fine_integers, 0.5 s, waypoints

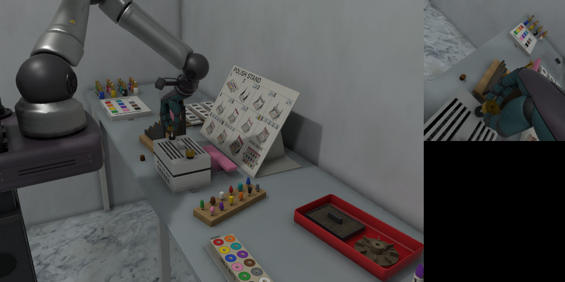R 429 205 149, 0 0 -100, -15 99 0, 19, tips 15 30 124, 24 63 125, 6 63 125, -10 42 56, -22 42 51. Base. Camera -23 -860 599, 45 80 -40, 87 -49 1
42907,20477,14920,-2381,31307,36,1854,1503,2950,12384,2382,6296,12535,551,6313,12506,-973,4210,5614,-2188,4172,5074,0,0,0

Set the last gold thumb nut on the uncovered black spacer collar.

42795,20333,13708,-2357,31303,35,360,1693,5114,11642,2174,5045,12117,535,5187,11988,-982,4226,5604,-2121,4096,5120,-2,-2,-1
